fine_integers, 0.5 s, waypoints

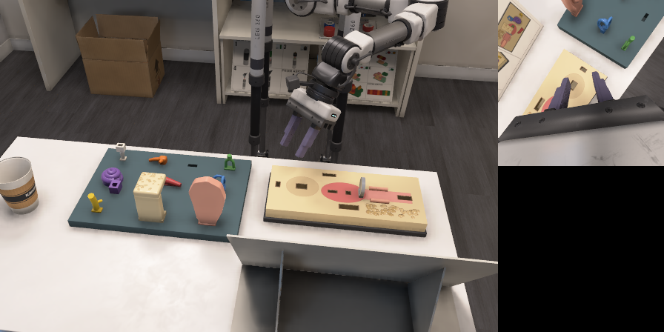R 796 4 136, 39 -38 -84, -70 -71 -1, 41. Base. Camera 1654 15 813, -75 -10 -65, -13 99 0
79590,354,13577,26152,-10822,7719,4137,0,0,0

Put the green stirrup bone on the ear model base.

77649,-7486,13328,28589,-5677,8466,4136,1,-2,0
